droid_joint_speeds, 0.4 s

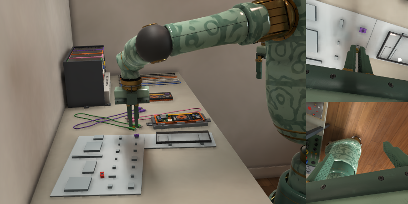R joints 102 61 -109 128 -126 91 -139, 379 -254 890, -1 0 -100, 0 -100 0, 110. L joints 82 73 -93 101 105 -85 16, 440 420 834, 0 0 -100, -62 -78 0, 7. Torso joints 295. Base. Camera -504 1121 1285, 73 -61 -31, -65 -76 -3

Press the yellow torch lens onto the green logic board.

[0.00, 0.00, 0.00, 0.00, 0.00, 0.00, 0.00, 0.00, 0.08, -0.58, 0.02, -0.14, 0.03, -0.20, 0.56, 0.96, 0.000, 0.000, 0.000, 0.000]
